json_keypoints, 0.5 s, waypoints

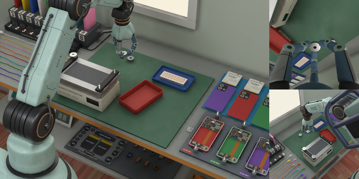R 544 34 120, 0 0 -100, 98 21 0, 24, tips 0 -19 147, 19 11 147, -16 10 146. Base. Camera -679 -787 1222, 63 40 -66, 52 -85 -2
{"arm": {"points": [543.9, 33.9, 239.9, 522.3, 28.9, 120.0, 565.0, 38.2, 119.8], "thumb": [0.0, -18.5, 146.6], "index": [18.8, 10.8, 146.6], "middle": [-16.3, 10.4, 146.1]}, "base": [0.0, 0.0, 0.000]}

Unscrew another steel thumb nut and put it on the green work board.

{"arm": {"points": [563.3, 37.6, 147.3, 549.7, 36.2, 27.2, 578.4, 38.5, 27.4], "thumb": [1.0, -12.4, 144.4], "index": [8.8, 4.9, 141.6], "middle": [-8.9, 6.8, 143.0]}, "base": [-0.1, 0.0, 0.000]}
